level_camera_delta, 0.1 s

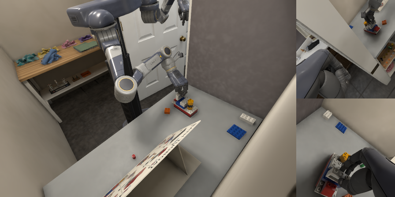R 120 540 613, 1 100 -2, 60 -2 -80, 10, tips 16 34 124, 24 59 126, 6 59 125, -10 43 56, -22 42 50. L 203 302 1046, 1 100 0, -33 0 95, 0, tips 21 -44 80, 17 -48 125, 6 -43 75, -10 -41 66, -23 -38 59. Base. Camera 651, -9 67 73, 99 13 0

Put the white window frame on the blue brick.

R499511500500501499490t504526489i497485494m499488494r500500500l501500500 L500500500t501499500i500500500m500500500r500500500l500500500 B500500500
